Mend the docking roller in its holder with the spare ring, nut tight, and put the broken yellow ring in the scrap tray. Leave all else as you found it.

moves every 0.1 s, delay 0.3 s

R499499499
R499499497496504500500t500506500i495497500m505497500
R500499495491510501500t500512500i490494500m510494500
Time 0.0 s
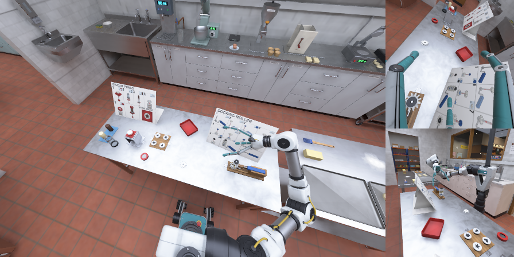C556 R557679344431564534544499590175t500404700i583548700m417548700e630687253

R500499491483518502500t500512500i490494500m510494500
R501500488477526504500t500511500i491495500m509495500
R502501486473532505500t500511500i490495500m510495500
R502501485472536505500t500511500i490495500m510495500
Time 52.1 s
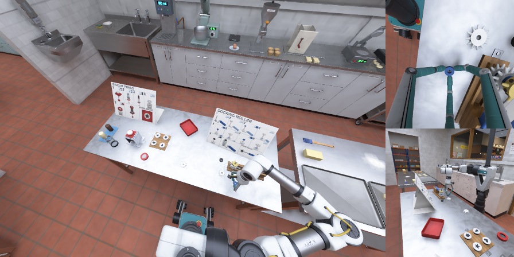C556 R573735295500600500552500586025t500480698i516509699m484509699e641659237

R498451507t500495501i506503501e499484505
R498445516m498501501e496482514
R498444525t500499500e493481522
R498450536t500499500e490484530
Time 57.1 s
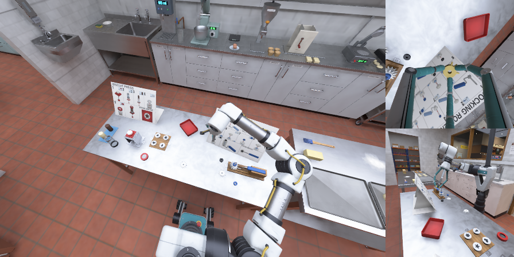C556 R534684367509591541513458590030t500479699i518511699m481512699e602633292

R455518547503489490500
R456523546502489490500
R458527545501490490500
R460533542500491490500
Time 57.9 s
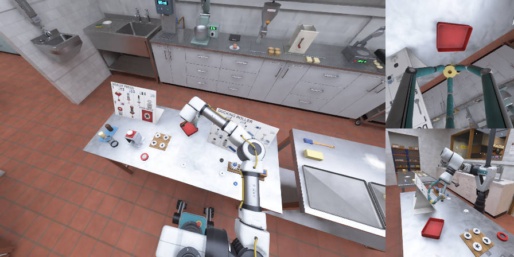C556 R506696401517585551479453586030t500479699i518511699m481512699e563637309

R489545511500495495500
R495532505
R498517501500498498500t500508498i489493496m510494497
Rt500506498i491495497m508495498
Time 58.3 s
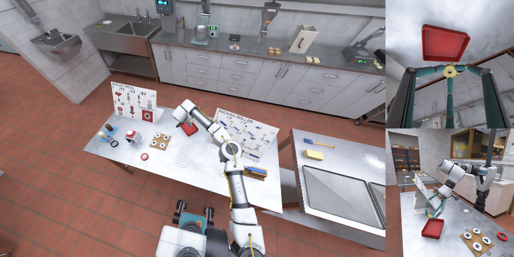C556 R497713412520585549467458585030t500479699i518511699m481512699e544647312

hold
hold
hold
hold
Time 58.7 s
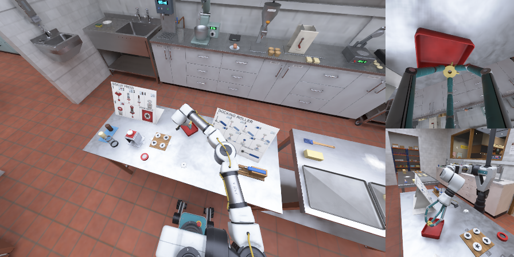C556 R495721414522584550463460584031t500479699i518511699m481512699e541651312

R500499498
hold
hold
R500499499
hold
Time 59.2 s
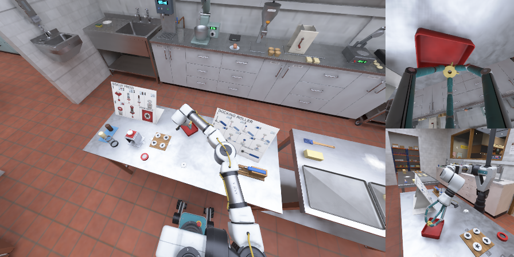C556 R495721414522584550463460584031t500479699i518512699m481512699e541651312

hold
R496508496
R493516494
R492523493
R495523495
R497516497
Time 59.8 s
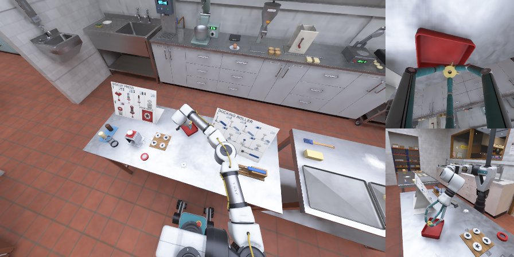C556 R496722413522584550463460584031t500479699i518512699m481512699e541652312

hold
Ri492494497m510496497
hold
hold
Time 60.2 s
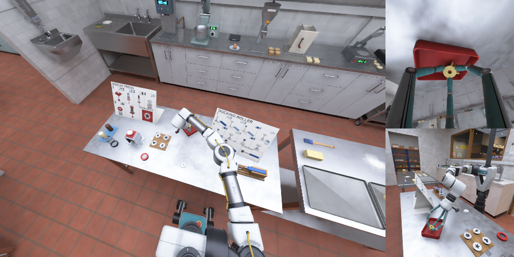C556 R494730412522584550463460584031t500479699i518512699m481512699e540656312

R499499499501501501500t500503500i495497499m504497499
Rt500499500i499500500m499499500
Ri500501500m498500500
R500498499500501500500t500499500i501501500m498501500
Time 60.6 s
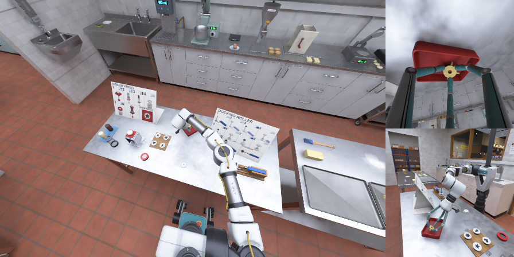C556 R494730412522584550463460584031t500479699i519511699m482512699e540656312

Rt500498500i502501500m498501500
R499495499t500497500i503501500m498502500
R499487497500500501500t500491500i508504500m493504500
R499479493t500491500i508504500m493504500
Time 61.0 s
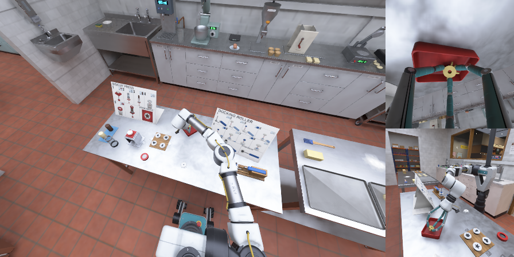C556 R494730412521584550465459584034t500477699i519513699m479513699e540656312

R499473479500500503500i507503500m494503500
R497472463500500505500t500497500
R496477448499501507500
R495482440499501508500
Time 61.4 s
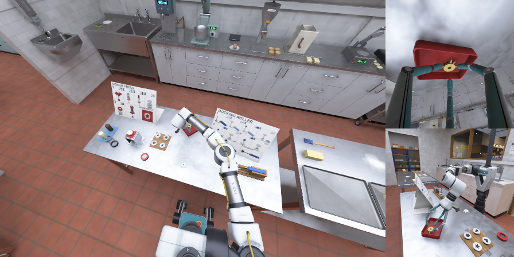C556 R494727411521584550465459584049t500469699i526516699m473516699e541654312

R495488436497502509500
R495491434495502509500
R495494434493502509500e532502495
R494496435490503508500
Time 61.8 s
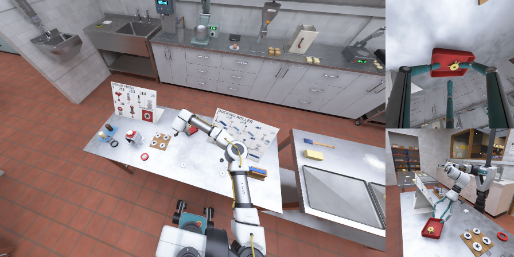C556 R492719397515585550469456584055t500466699i530517699m471517699e556647311

R493499436488503507500
R493501437485504506500
R493504438483504505500
R493505438482504504500
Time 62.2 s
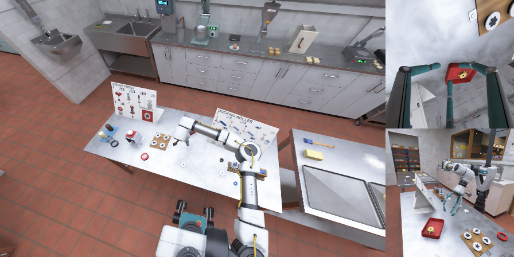C556 R489718374507589545475458587055t500466699i530517699m471517699e568646310

R493509439481503503500
R493513440480503502500
R493519446482503501500
R494523453484503500500
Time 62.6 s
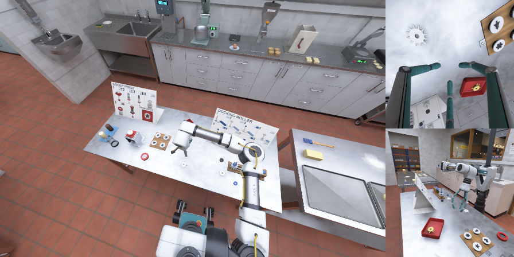C556 R487719352502596528482473595055t500466699i530517699m471517699e572649309

R495525468488502500500
R497523482492501500500
R498515492
R499507497
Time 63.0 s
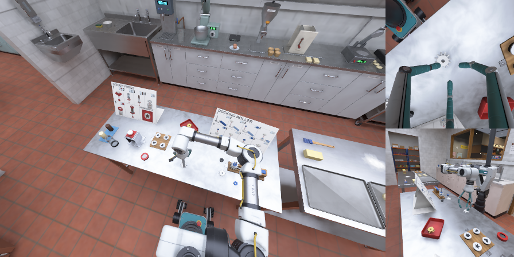C556 R485726331500600507486493599055t500466699i530517699m471517699e572655310

hold
hold
hold
hold
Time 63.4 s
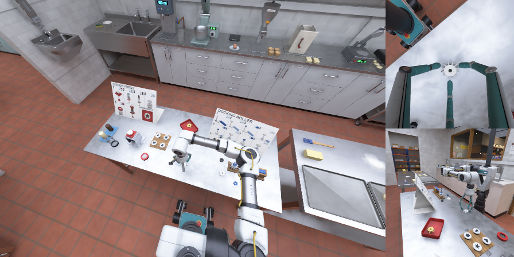C556 R484732326500600500487500599055t500466699i530517699m471517699e571660310

hold
R499500500
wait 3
R499504501500502500500
R499508502500503500500
R500508501500503500500
hold
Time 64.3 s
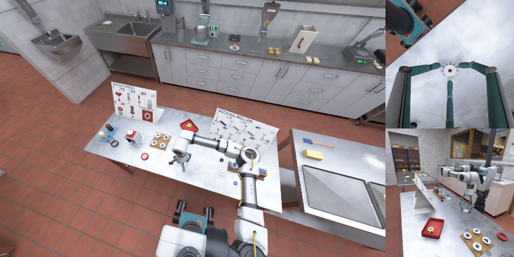C556 R484732327500600500487500599055t500466699i530517699m471517699e571660310

hold
hold
Rt500502500i498499500m502498500
Rt500508500i493496500m507496500
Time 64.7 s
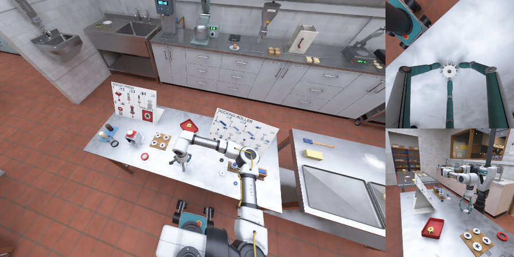C556 R484735327500600500490500599055t500466699i530517699m471517699e571662310

Rt500511500i490494500m510494500
Rt500506500i495497500m505497500
Rt500504499i494497499m505497499
Rt500509498i489494497m511493497
R499498500t500511497i485492495m515491495
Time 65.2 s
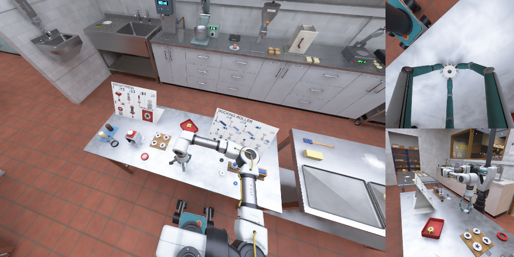C556 R484735327500600500490500599041t500473699i524513699m477514699e571662310

R501489499502500500500
R506479498504501501500t500509498i487493496m513493496
R519470496510501502500
R532467494516501503500t500509498
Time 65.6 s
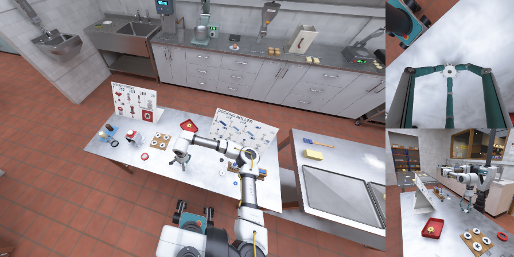C556 R484734327500600500490500599031t500478698i519511699m481511699e571662310

R543467493520501503500
R549470491521502504500
R554474491521502504500
R558475492520502504500
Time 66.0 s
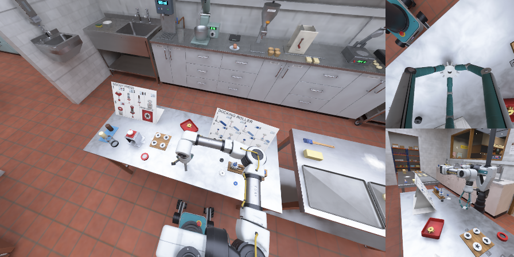C556 R490726327498599510491489599031t500478698i519511699m481511699e580656307

R561477492517502503500
R562478493512503502500
R563479494505503501500
R563480496499503500500
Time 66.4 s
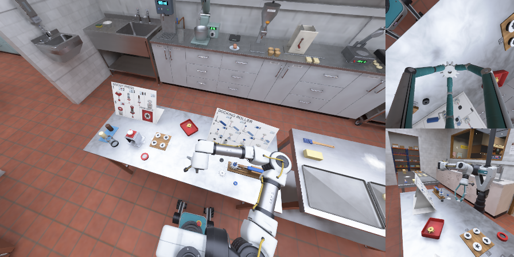C556 R508716326493593536494464593031t500479698i519511699m481511699e601649296

R563481497492503499500
R563482499487502498500
R561483500482502498500
R559485501479502497500
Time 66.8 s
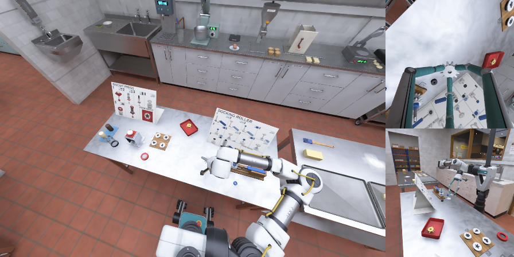C556 R530709325492589545498455589031t500479698i519511699m481511699e622648277

R556487501477502496500
R554490501478502496500e505497490
R548495500481502496500e504497492
R541500500485502497500
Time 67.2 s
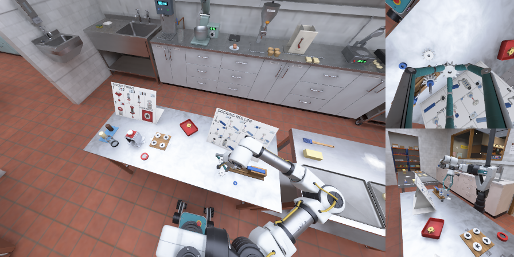C556 R552704324495596527500473596031t500479698i519511699m481511699e631648262

R526505499491501498500
R513509499
R504511499
R500510499500500499500
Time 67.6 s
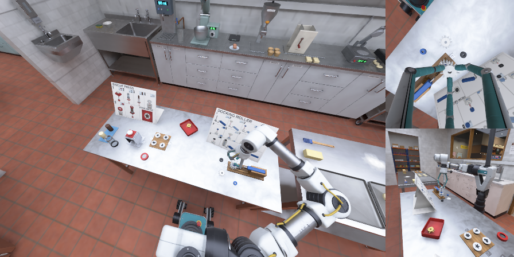C556 R569702323499600504501496600031t500479698i519511699m481511699e633647259

R498507499500500499500
hold
hold
hold
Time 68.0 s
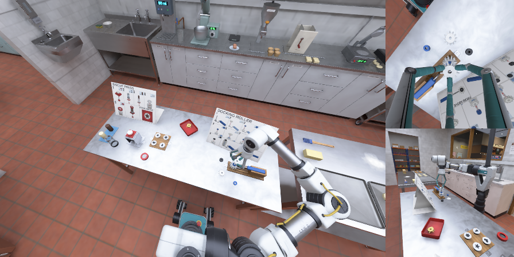C556 R573706322499600500501500600031t500479698i519511699m481511699e633649259

R499505499
R499511499
R499516499
R499517499
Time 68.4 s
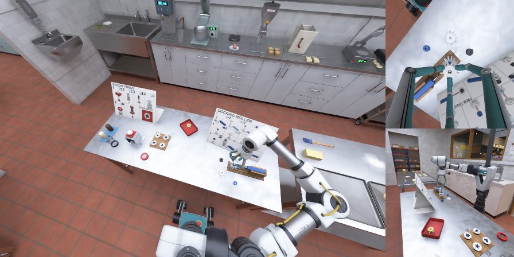C556 R573707322500600500501500600031t500479698i519511699m481511699e633649259

R499516499m514494496
R499515499
R499510499
hold
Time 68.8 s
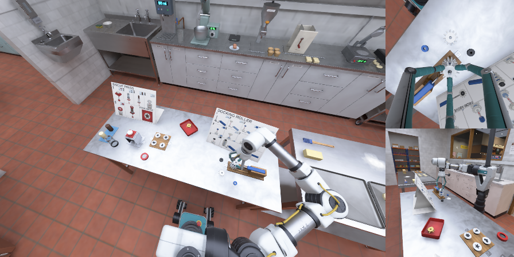C556 R573712322500600500501500600031t500479698i519511699m481511699e633651258

hold
hold
R498500499500501500500t500504499i493497498m507497498
R499500500500502500500t500499500i500500501m500500501
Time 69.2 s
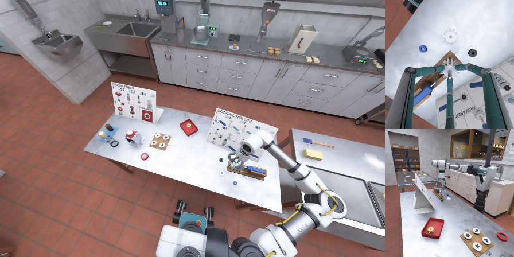C556 R573716322500600500501500600031t500479698i519511699m481512699e634653258

R499499500i501500500m499500500
Rt500498500i501501500m498501500
R498499499t500498500i502501500
R498496499t500497500i503502500m497502500
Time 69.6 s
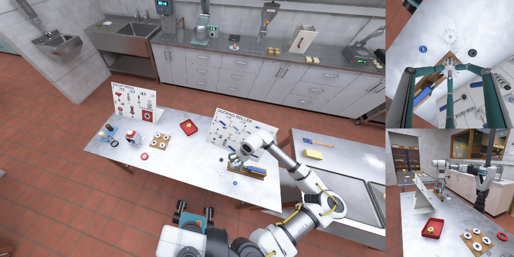C556 R573716322500600500503500600032t500478698i520511699m481512699e634653258

R498487499t500490500i509505500m491505500
R499476498t500484501i514509501m485508501
R499469493t500486501
R499470485i507504500
R499489468e511496476
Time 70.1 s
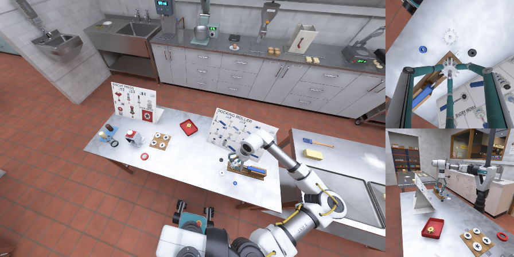C556 R573715322500600500503500600042t500473699i524514699m477514699e633653258

R500511454500499500500
R500531447
R500541448
R499547456499499500500
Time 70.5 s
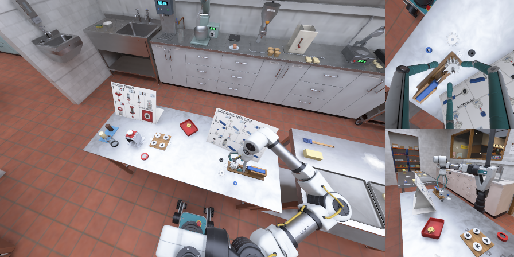C556 R573706317500600500503500600069t500459700i536521699m465521700e635650255

R499548465
R499542477
R499533487
R498519494
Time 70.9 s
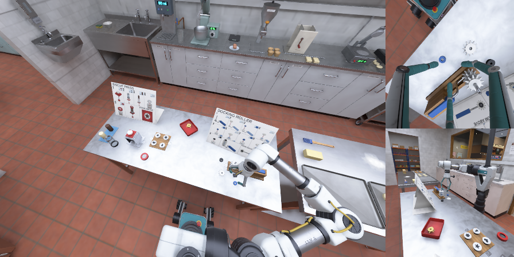C556 R573719300500600501502499600069t500459700i536520699m465521700e640654242

hold
hold
hold
R499499500
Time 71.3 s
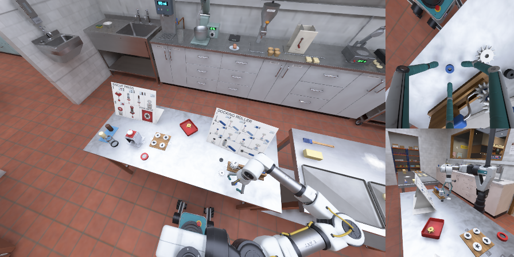C556 R573732294500600500502500600069t500459700i536520699m465521700e641659238

hold
R499502500t500506500i495497500m505497500
R499507500t500511500i490495500m510494500
R498509500t500512500i490494500m510494500
Rt500512500i490494500m511494500
Rt500512500i490494500m511494500
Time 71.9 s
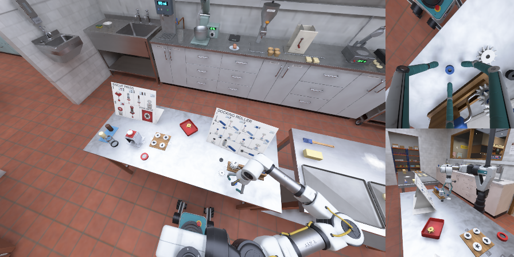C556 R573733294500600500502500600067t500460700i535520699m465520700e641659238

R499499499t500511500i490494500m511494500
Rt500505500i496498500m505497500
Rt500503500i496498500m503498500
Rt500503499i497498499m503497499
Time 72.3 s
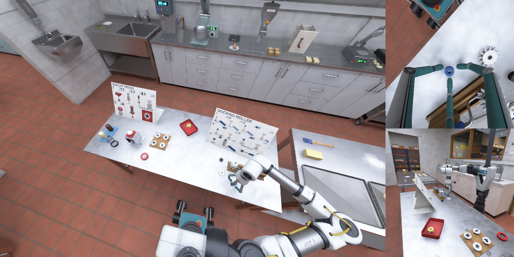C556 R573735295500600500502500600036t500477700i522513699m479513700e640660238

Rt500507498i491495497m509494497
R499494500t500511496i487493495m514492495
R499485500i487493495
R499472502m513493495e501489498
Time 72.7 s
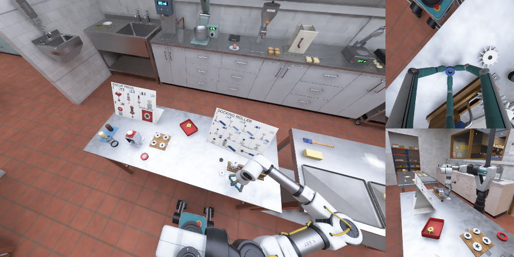C556 R573735295500600500502500600023t500483700i516509699m485509700e641660238

R499459504i488492496m513492495e500485501
R498449510e499483506
R498445517e496483514
R498446526
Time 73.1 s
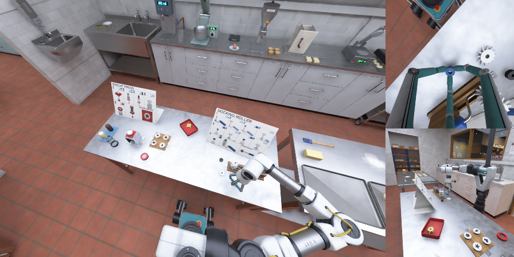C556 R573731295500600500502500600020t500485698i515509699m486509699e641658238

R498450535
R498458543
R498468548
R498483545
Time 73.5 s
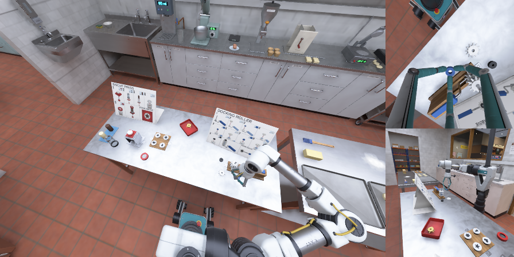C556 R573713300500600500502500600020t500485698i515509699m486509699e639652243

R498497537
R499507524
R499511511
R499511503e502503497
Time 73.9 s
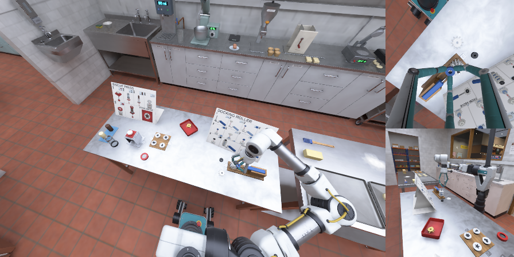C556 R573702316499600499502501600020t500485698i515509699m486509699e634648255

R499510500e502501496
R499508499e503503495
R499504499501500500500e502503496
hold
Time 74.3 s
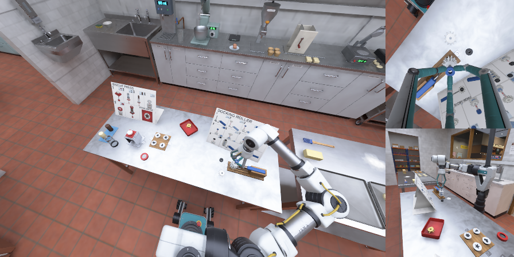C556 R573705322500600499502501600020t500485698i515509699m486509699e633649259

Rt500508498m514493495
hold
hold
R499499498
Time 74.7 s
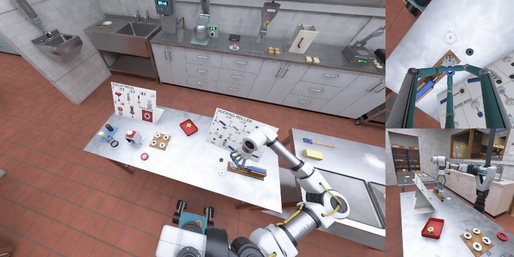C556 R573707322500600500502500600020t500485698i515509699m486509699e633649258

R499500497t500509497i486494495m513492495
R499505498
R499511499
R498515499
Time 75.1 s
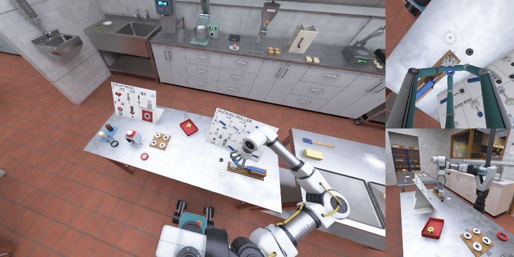C556 R573707322500600500502500600020t500484699i516508699m487509699e633649258

R498516499
R498511499
hold
hold
